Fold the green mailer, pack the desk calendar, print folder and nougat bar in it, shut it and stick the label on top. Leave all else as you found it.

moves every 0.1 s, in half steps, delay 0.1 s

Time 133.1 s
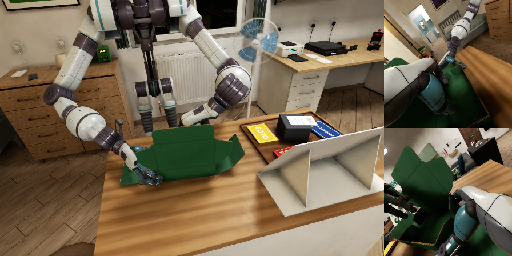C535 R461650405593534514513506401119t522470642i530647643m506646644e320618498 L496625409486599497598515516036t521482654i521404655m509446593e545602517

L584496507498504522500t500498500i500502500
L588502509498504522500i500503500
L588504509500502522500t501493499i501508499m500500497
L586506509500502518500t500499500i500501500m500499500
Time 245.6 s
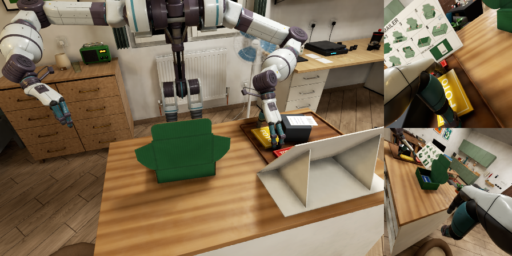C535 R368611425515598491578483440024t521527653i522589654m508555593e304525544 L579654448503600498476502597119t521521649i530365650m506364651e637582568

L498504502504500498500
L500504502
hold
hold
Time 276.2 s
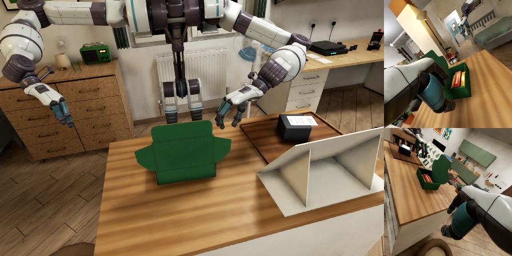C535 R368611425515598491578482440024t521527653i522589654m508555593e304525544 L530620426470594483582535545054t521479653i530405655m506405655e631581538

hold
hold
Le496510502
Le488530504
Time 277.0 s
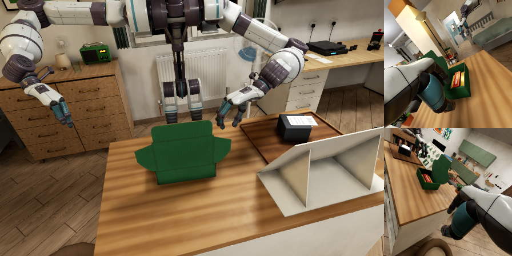C535 R368611425515598491578482440024t521527653i522589654m508555593e304525544 L530620426470594484582535545054t521479653i530405655m506405655e627589540

Le470554506
Le470552506
hold
hold
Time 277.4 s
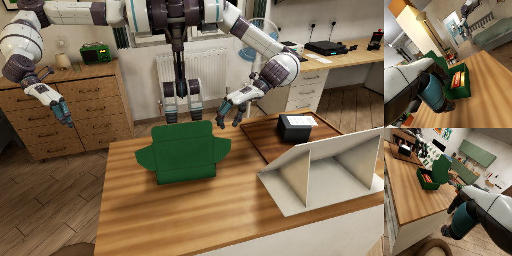C535 R368611425515598491578483440024t521527653i522589654m508555593e304525544 L530620426469594484582535545054t521479653i530405655m506405655e621602541

hold
Li500499500
Lt500505501i500493501m500497500
Lt500517502i500481502m500487501
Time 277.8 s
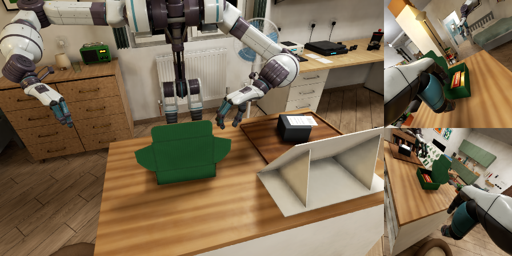C535 R368611425515598491578483440024t521527653i522589654m508555593e304525544 L530620426470594484582534545056t521480653i530403655m505404655e621601541

Lt500527500i500476501m500475501
Lt501527497i500478498m500474500
Lt501518497i500486497m500479499
Li500491498
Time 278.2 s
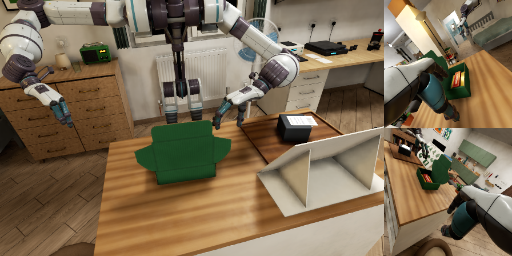C535 R368611425515598491578483440024t521527653i522589654m508555593e304525544 L530620426470594484582534545111t521509653i530377655m505378656e621601541

hold
hold
Ri500500501
Rt500494502i500508502m500500508
Rt500480503i500520502m499508530
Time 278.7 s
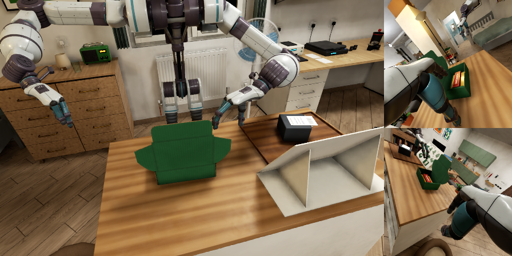C535 R368611425515598491578483440024t521527653i522589655m508555593e304525544 L530620426470594484582534545119t522514652i530372654m505370655e621601541

Rt500468501i502531500m498538553
Rt501468497i504526498m498567549
Rt501479496i503518497m499558526
Ri503509497m499537505
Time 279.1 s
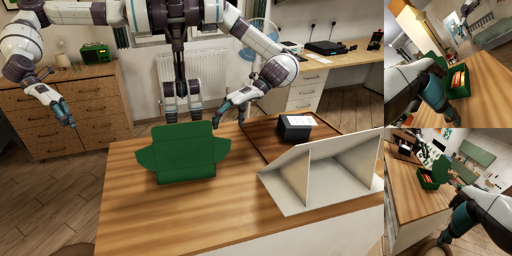C535 R368611425515598491578483440090t521496655i525620656m506592649e304525544 L530620426470594484582534545119t522514652i530372654m505370655e621601541

Ri504505499m500516499
hold
hold
R504500500
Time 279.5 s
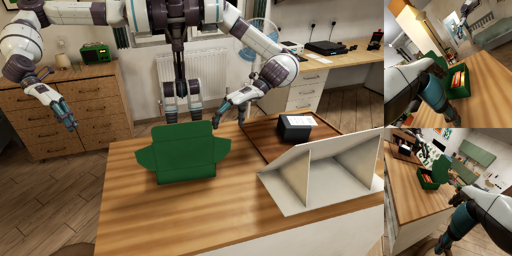C535 R368611425515598491578483440119t522486652i529627654m506630654e304525544 L530620426470594484582534545119t522514652i530372654m505370655e621601541

R512502502502498500500
R522506502504496498500
R532508503506496498500
R542510503508494498500
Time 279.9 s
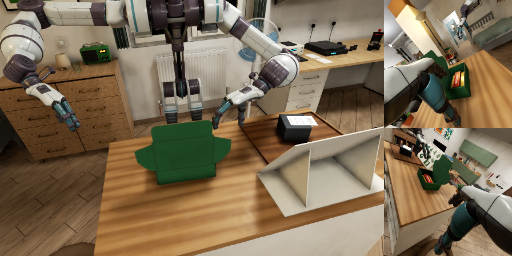C535 R370612425516598493579483441119t522486652i530628654m506630654e304527543 L530620427470594484582534545119t522514652i530372654m505370655e621601541

R550510505508494500500
R558510505508492500500
R562510503510494500500
R566510501510494502500
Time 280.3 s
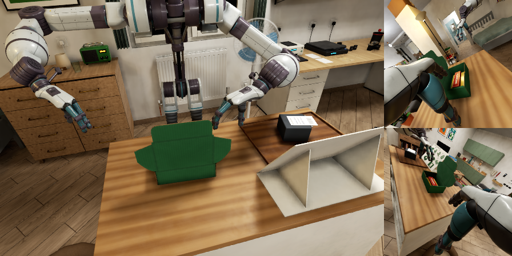C535 R380614426516599499582486444119t522486652i530628654m506630654e304535539 L530620426470594484582534545119t522514652i530372654m505370655e621601541

R570508499510496504500
R572504495508496506500e517568458
R572502491506500508500e521566454
R572496487506502510500e525572452
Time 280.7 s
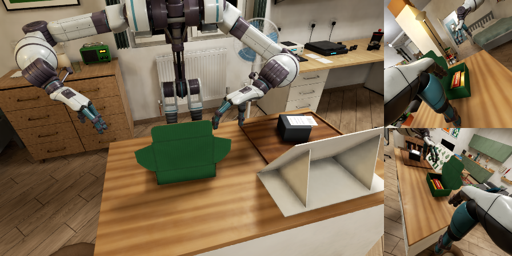C535 R395616427513599507584492446119t522486652i530628654m506630654e306550531 L530620426470594484582534545119t522514652i530372654m505370655e621601541

R572496483504506510500e531576448
R568486477500510510500e535572449
R566480473498514510500e539568447
R564478471496516510500e543566447
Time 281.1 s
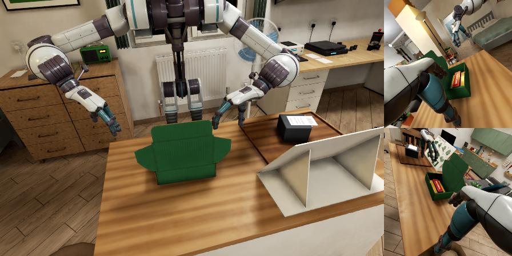C535 R409614423507599509582500442119t522486652i530628654m506630654e313566520 L530620426470594484582534545119t522514652i530372654m505370655e621601541

R562472469494518508500e547562445
R561464467492522508500e549556447
R555462467492524506500e549550449
R551456467490526502500e549544451
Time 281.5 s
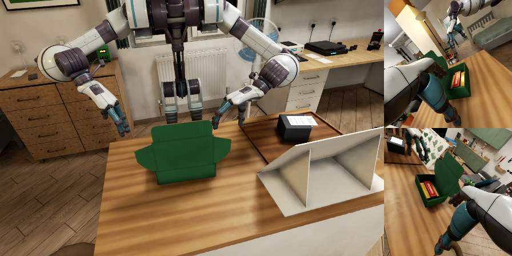C535 R422608417502600506573503431119t522486652i530628654m506630654e322579509 L530620426470594484582534545119t522514652i530372654m505370655e621601541

R546460469490524500500e549540457
R540460473488524500500e547536459 Le496506502
R534456475488522500500e543528465
R530466480492520498500e536526469
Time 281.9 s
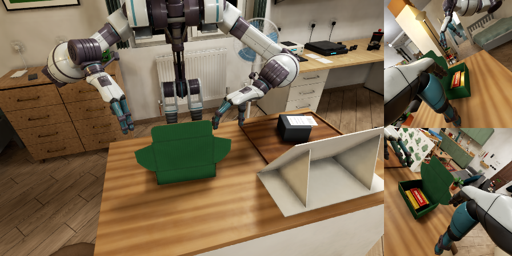C535 R432599410502600499559498419119t522486652i530628654m506630654e333587499 L530619426470594483582534545119t522514652i530372654m505370655e621601541

R524468482492518496500e530518474
R518474486494514498500e524514480
R514480490494510498500e518510486
R508488496e510506492
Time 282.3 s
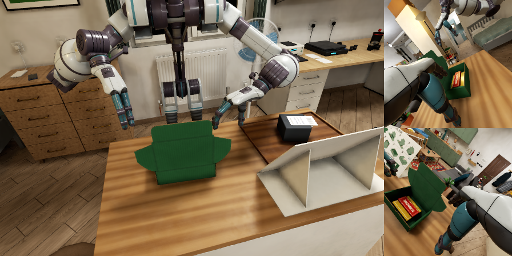C535 R437592406504600494547493412119t522486652i530628654m506630654e341592493 L530620426470594484582534545119t522514652i530372654m505370655e620602541

R504496500498502500500
hold
hold
hold
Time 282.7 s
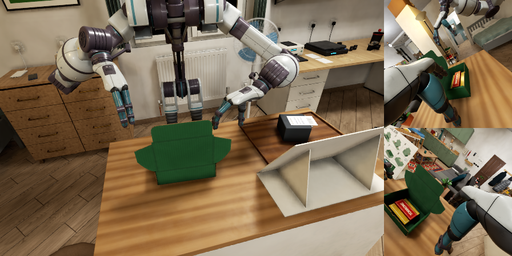C535 R438591405504600492545491411119t522486652i530628654m506630654e341592492 L530620426470594484582534545119t522514652i530372654m505370655e620602541

R504500496t500506501i500499500m500498500 L500502500t500494501i500501500m500501499
R510496494502502500500t500509501i500495500m500495500 L498502498500502500500t500491501i500504500m500504499
R516494490t499511501i500493500m500491500 L496504498t500489501i500507500m500507500
R522492488t499510500i500494499m500490500 L494506498498504500500t499490500i500506499m500509500
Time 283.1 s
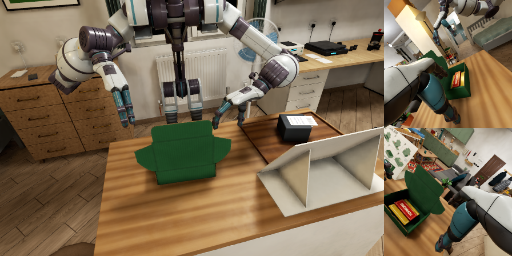C535 R439590405504600493544492411113t522492653i530623656m506628654e342592491 L530620426470594484583534545113t522508653i530377656m505372654e620602541

R528488484502502502500t500510500i500495498m500490500 L492508498498504502500t499490500i500505498m500510500
R534486483502504502500t500510500i500494499m500490500 L490510498500504502500t500490500i500506499m500511500
R538484481502504502500t500511500i500492500m500489500 L490510498500506502500t500489500i500508500m500511500
R542486479504504502500t500511500i500490500m500489500 L488510498500508502500t500489500i500509500m500511500
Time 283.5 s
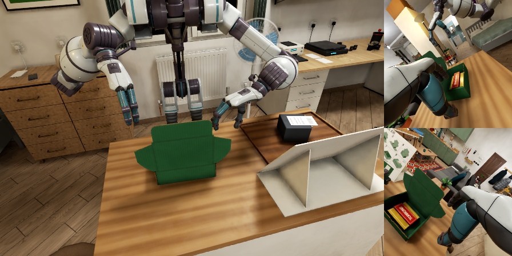C535 R445588402503600494543493410089t521505653i529615654m506615654e349592485 L528622426469594484583535542090t521495653i530385654m505384654e619604540

R544484477t500511500i500490500m500489500 L488512496498508502500t500489500i500510500m500510500
R546484477502504500500t500510500i500490500m500490500 L486514496498506502500t500490500i500510500m500510500
R546488479502506500500t500509500i500490500m500489500 L486514496500508502500t500493500i500511500m500511500
R548488481502506502500t500508500i500489500m500489500 L484514498500508504500t500499500i500505500m500505500
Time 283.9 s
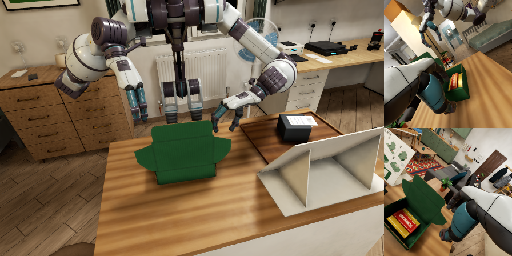C535 R454585398502600497541496409062t521519653i529602654m506601654e359592476 L526624425467593485585537537063t521481653i529398655m506398654e616606538

R548492481502504502500t500508500i500489500m500489500 L486514496498508504500t500499500i500505500m500505500
R548494479502504502500t500499500i500498500m499500500 L486516496498508502500i500502500m500501500
R548496481502506500500t501510498i500493499m500497499 L486512496498508502500t501491499i500507499m500504499
R548496481502506500500t500500501i500498500m500498500 L488510496500506502500t500499500i500501500m500501500
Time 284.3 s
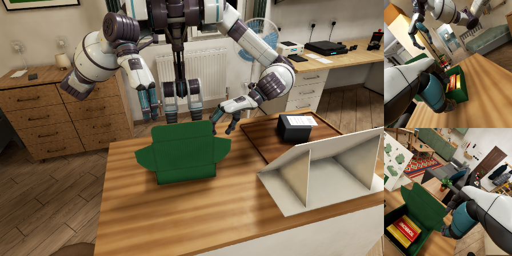C535 R464583394501600499537499407042t521527653i529590655m506589654e369590468 L522627425464592486587539532053t521479653i529405655m506406654e613609536

R548498481502506502500t500502500i500496500m500496500 L490512498500506502500t500496500i500504500m500502500
R550498483502506502500t500507499i500494499m500497500 L490514498500506502500t499503501i500498501m500500501
R548498483502506500500t500501500i501500500m500500501 L492516498t500502500
R544500485502506500500t500504499i500498500m500499500 L494518498500502500500m500499500
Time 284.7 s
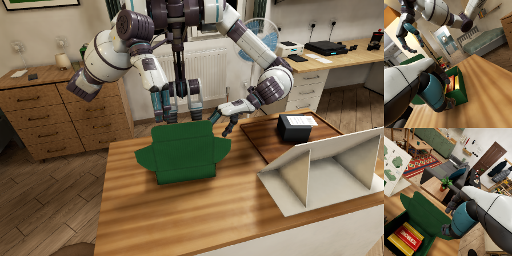C535 R474582390500600501533501406034t522531653i529585654m506586654e380589462 L520630424462592488587540528046t521475653i529409655m506407654e611611534

R538498485t500496501i500502501m500500501 L496516500498502500500t500501500
R532498487500504502500 L496516500
R528502490 L498514500500502500500
R524506492502502500500 L498514500
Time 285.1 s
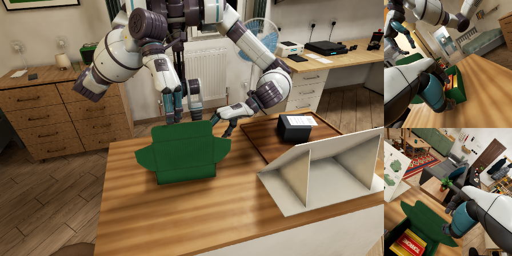C535 R484582387499600503529503404035t522530653i530585655m506586655e390587458 L519634424461591488588540526050t521477653i529407655m506407654e609612534

R518512494m500500499e510498496 L500514500
R510520496500502500500 L500514500
R502526498 L500512500
R500530502 L498512500
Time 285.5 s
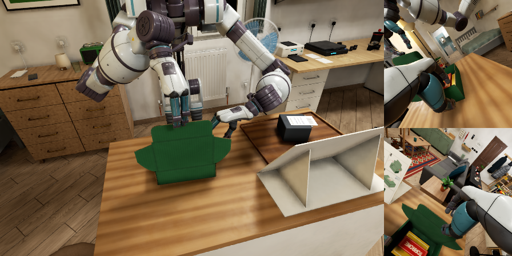C535 R487585386499600504529504404036t522530653i530586655m506586654e392587457 L519637424461591488588540526050t521477653i529407655m506407654e608613534

R500530502 L498514500
R500530500 L500510500
R500530500 L502508500
R500528502 L502508500
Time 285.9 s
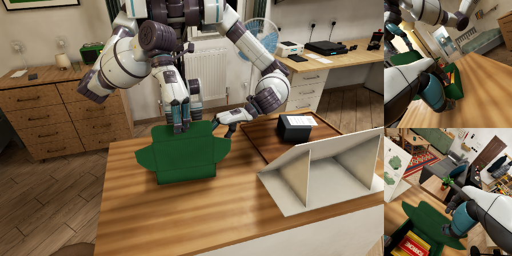C535 R487592386499600504528504404036t522530653i530586655m506586654e391591460 L519639424461591488588540525050t521477653i529407655m506407654e608614535

R500520502
R500516502
R500508500
hold
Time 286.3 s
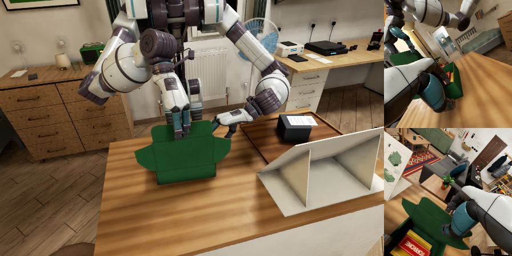C535 R487596386499600503528504404036t522530653i530586655m506586654e390593461 L519640423461591488588540525050t521477653i529407655m506406654e607614535

hold
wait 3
R500498500
Lm501501501
hold
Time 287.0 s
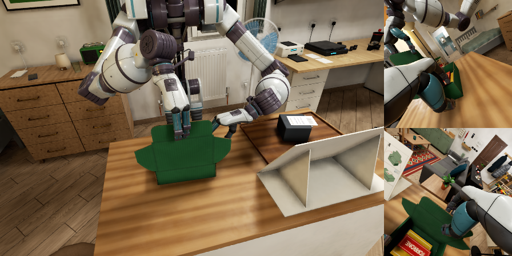C535 R487596386499600503528504404036t522530653i530586655m506586654e390593461 L519640423461591488588540526050t521477653i529407655m506406654e607614535

hold
Lm500501500
hold
L498506502
L498508500
L500510500
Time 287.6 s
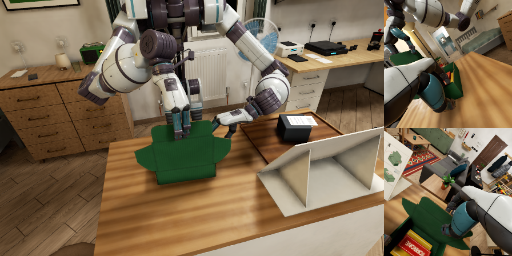C535 R487596386499600503528504404036t522530653i530586655m506586654e390593461 L519640423461591488588541526050t521477653i529407655m506407655e607614535

Lm500501500
hold
L498508500
Lm500502500
hold
Rt500503500i500498500m500499500
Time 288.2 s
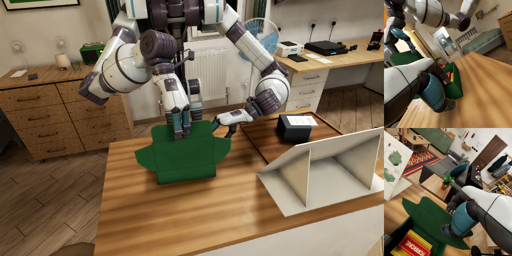C535 R487596386499600503528504404036t522530653i530586655m506586654e390593461 L519640423461591488587541525051t521477653i529407655m506406654e607615535

Rt500506500i500495500m500496500 L500510500
Ri500495500
Rt500505500i500494500m500496501
Rt500505500i500494500m500496501 Lm500503501
Rt500505500i500494500m500495500 L498512500
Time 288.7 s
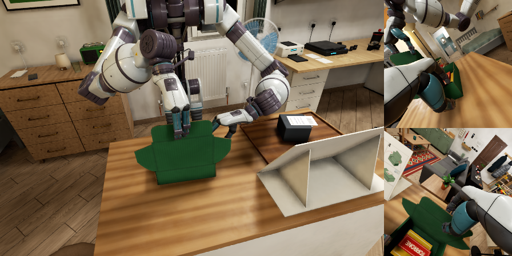C535 R487596386499600503528504404023t522536654i530579655m506582655e390593461 L519640424460591488587542525051t521477653i529407655m506405654e607615535

Rt499505500i500494500m500494500
Rt499505500i500494500m500494500 Lm500503501
Rt500505500i500494500m500494500 L500512500
Rt500505500i500494500m500494500 Lm500504501
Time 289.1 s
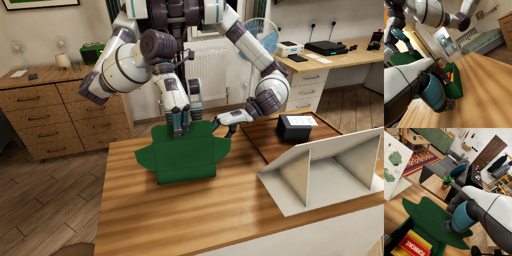C535 R487596386499600503528504404010t521543654i530571655m506574655e390593461 L519640424460591487587542525051t521477653i529407655m506406654e607615536

Rt500505500i500494500m500494500
Rt500505500m500494500
Rt500506498i500495498m500498499
Rt502517494i500488495m500496497
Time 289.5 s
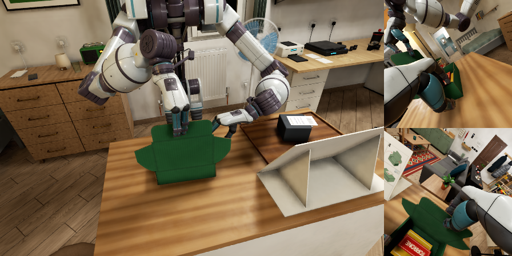C535 R487596386499600503528504404001t521546654i530567656m506567655e390593461 L519640424460591487587542525051t521477653i529407655m506406655e607615536

Rt503527488i499481491m501494495
Rt503529487i499478490m501493496 Lm500505500
Rt503529488i499477490 L498510500
Rm500493497
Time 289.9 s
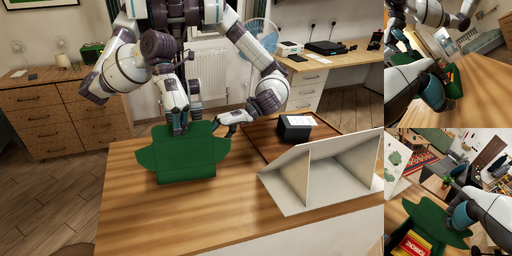C535 R487596386499600503528504404000t521549653i527567655m506565653e390593461 L519640424460591487587542525051t521477653i529407655m506406655e607615536

hold
Lm501504500
hold
hold
R500500504494498498500 L500512500
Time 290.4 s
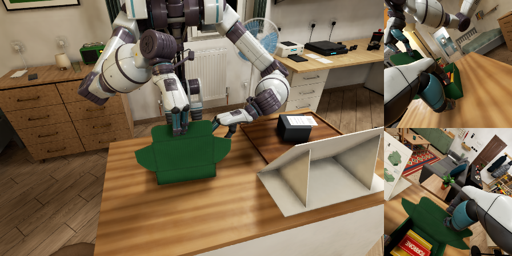C535 R487596386499600503528503404000t522549653i529567655m506565653e390593461 L519640423460591487587542525050t521477653i529407655m506407654e607615535

R500500510486498496500
R498502520478500494500
R496504524472500492500
R496504528468498490500
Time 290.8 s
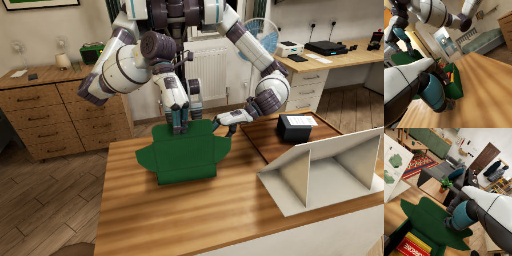C535 R487596388502600491528491404000t522549653i529567655m506565653e384598466 L519640423460591487587542525050t521477653i529407655m506407654e607615535

R496506528466498489500
R498508528466498489500
R498508528466498489500e455534549
R500508528466498489500 Lm500503501
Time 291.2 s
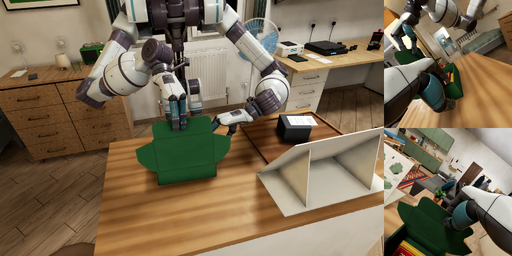C535 R486596392509595470527469409000t522549653i529567655m506565653e377604473 L519640423460591487587542525050t521477653i529407655m506407654e607615535

R498510526466498489500
R500510524464498489500
R500508520464500489500 Lm499502501
R500508512464498487500t502528488 Lm499502500
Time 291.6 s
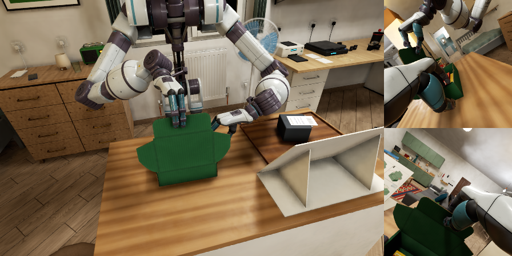C535 R485597397515584448524446419000t522549653i529567655m506566653e370612484 L519640423460591487587542525050t521477653i529407655m506407655e607615535

R502510502464498487500e483538556
R502510498464498489500
R502510494464498489500
R502512490464498487500 Lm500501501
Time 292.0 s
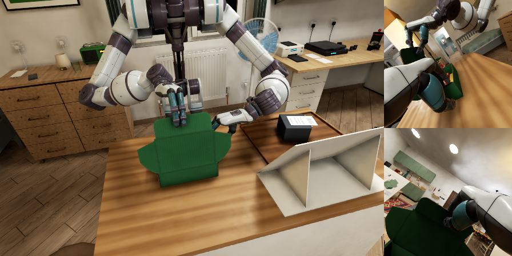C535 R486598398521568429520426435000t522549653i529567655m506566654e367620495 L519640424460591487587542525050t521477653i529407655m505408654e607615535

R502514484464500487500
R504516478462500487500e533556559
R504518472462498487500 Lm501500501
R502522476462498489500
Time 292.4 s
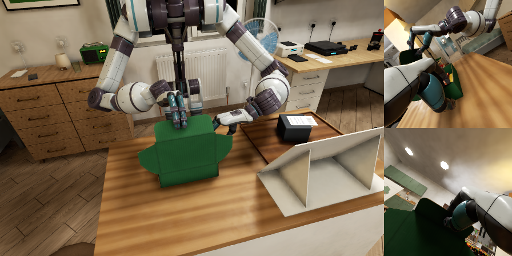C535 R486599394526544414512410458000t522549653i529567655m506567654e373633509 L519640424460591487587542525050t521477653i529407655m505407654e607615535

R500526484464500489500e545546549
R500526488464500487500e534528531
R500526488466498489500e520514510
R500524490474498492500t502527488i499476489 L498512500
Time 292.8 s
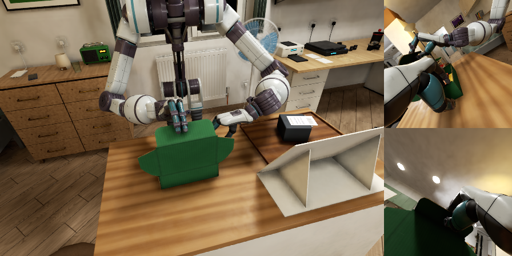C535 R486602391527522406506402479000t522550653i529567655m506567654e379639516 L519640424460591487587542525051t521477653i529407655m506405655e607615535

R500518496484500494500 Lm500503501
R498508512494500498500 L500514500m500503501
R495502534504500500500
R493502556512500502500 L500512500
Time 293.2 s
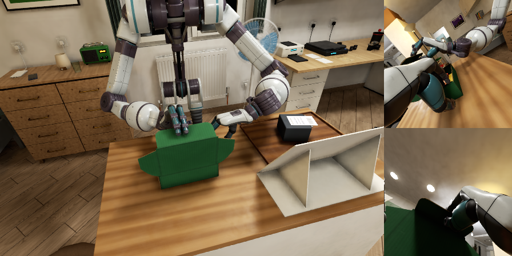C535 R486604392528509405503400491000t522550653i531567655m506567654e379640518 L519640423460591487587542525051t521477653i529407655m506406655e607615536

R493504570514498502500 Lm500504501
R493512576510498502500 L498512500
R493520576
R491532570496500500500 L498512500
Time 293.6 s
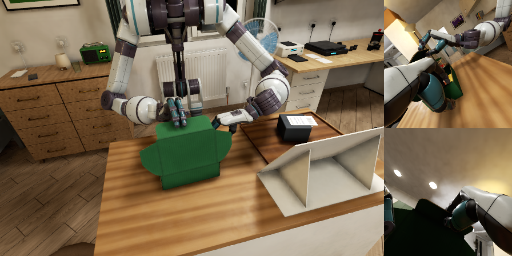C535 R484605405529516406505401484000t522549653i531566655m506567654e375642528 L519640424460591487587542525050t521477653i529407655m506407655e607615536

R493538564492500498500 Lm500501501
R495536548492500496500 L498512498
R498526530 Lm500500501
R500508506506500500500 Lm500499501
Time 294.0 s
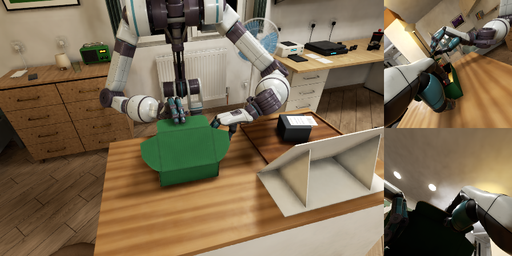C535 R482612419528512405503401489000t521549653i531565655m506567654e369642538 L519640424460591487587542525049t521477653i529407655m506409654e607615535

R502490488516500504500
R506476474524500506500e506500486 Lm500498501
R509468466530500508500e505494468 Lm500498501
R509464460534498509500e503488450 Lm500498501
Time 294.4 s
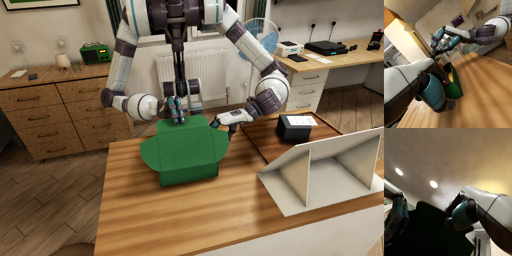C535 R482610417527521406506402480000t521549653i531565655m506567653e371643538 L519640424460591487587542525050t521477653i529407655m506408654e607615535

R509468462534498509500e503484440
R507474468528498508500e497480438 L500512500
R506482478522498506500 L500514500
R504492488512500504500 L498512500
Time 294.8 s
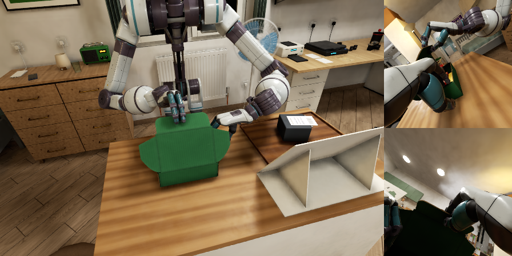C535 R483604410526544414512410458000t522549653i531565655m506566653e371639524 L519640424460591487587542525051t521477653i529407655m506406654e607615535

R502498496
hold
R500502500502498500500 Lm500500502
hold
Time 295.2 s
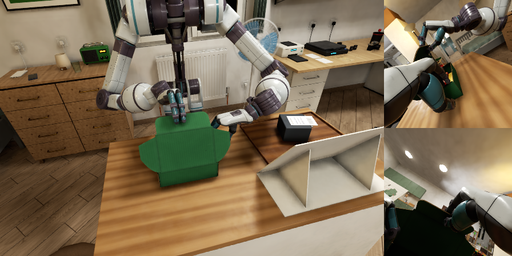C535 R484603409525546415513411455000t522549653i531565655m506566653e371639523 L519640424460591487587542525051t521477653i529407655m506406654e607615536

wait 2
Rt502521492i498483493m501493497
Rt501507498i499494498m500498499
Rt500499500i499500500m500501500
Ri500501500
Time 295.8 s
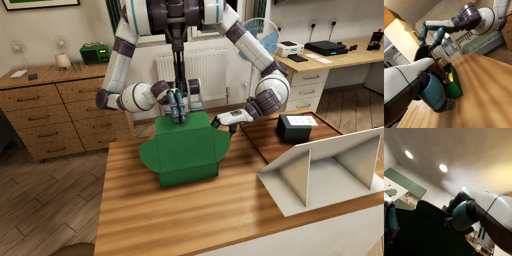C535 R483603409525547415513412455000t522547653i531566655m506566654e371638523 L519640424460591487587542525050t521477653i529407655m506407655e607615536

Rm500501500
R502502498t500500499i500501500m500501500 Lm499502501
Rt500498500i500503500m500503500
Rt500494499i500509499m500507500
Rt500491500i499514500m500510501 Lm500503500
